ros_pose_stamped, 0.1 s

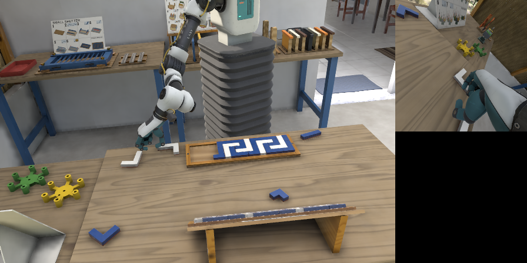R 364 -602 868, 0 2 -100, -17 -99 -2, 16, tips 17 25 106, 17 69 107, 7 44 74, -10 40 66, -21 39 59. Base. Camera 1357 -795 1536, -80 31 -52, 41 91 -8
pose: {position: {x: 0.3643, y: -0.6022, z: 0.8684}, orientation: {x: -0.996, y: 0.085, z: 0.001, w: 0.008}}
gripper: {position: 0.0157}
thumb: {thumb_x: 0.0174, thumb_y: 0.0255, thumb_z: 0.1062}
index: {index_x: 0.0171, index_y: 0.0687, index_z: 0.1075}
middle: {middle_x: 0.0066, middle_y: 0.0435, middle_z: 0.0738}
ring: {ring_x: -0.0096, ring_y: 0.0401, ring_z: 0.0659}
little: {little_x: -0.0212, little_y: 0.0394, little_z: 0.0595}
base: {forward: 0.0000, left: 0.0000, turn_left: 0.000}

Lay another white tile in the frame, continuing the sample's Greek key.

pose: {position: {x: 0.3533, y: -0.6484, z: 0.8619}, orientation: {x: -0.980, y: 0.197, z: 0.002, w: -0.001}}
gripper: {position: 0.0161}
thumb: {thumb_x: 0.0179, thumb_y: 0.0248, thumb_z: 0.1071}
index: {index_x: 0.0174, index_y: 0.0688, index_z: 0.1078}
middle: {middle_x: 0.0066, middle_y: 0.0435, middle_z: 0.0739}
ring: {ring_x: -0.0097, ring_y: 0.0406, ring_z: 0.0653}
little: {little_x: -0.0219, little_y: 0.0394, little_z: 0.0589}
